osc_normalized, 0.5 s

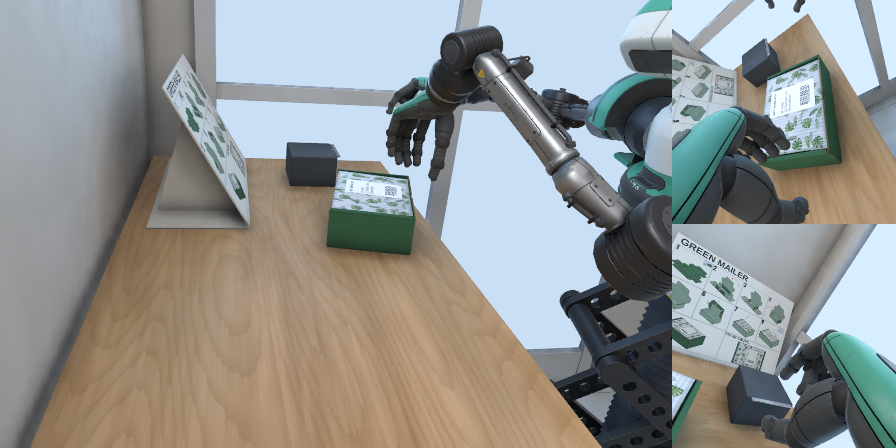R 565 -249 184, 60 6 -80, 80 -14 59, 26, tips 15 19 124, 15 76 126, 7 43 74, -10 40 66, -21 39 60. L 540 113 192, 0 0 -100, -40 92 0, 53, tips 15 -13 124, 21 -81 126, 4 -81 125, -13 -81 121, -27 -83 109. Base. Camera 635 973 454, 4 -91 -41, -99 -8 8

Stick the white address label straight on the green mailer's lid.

done
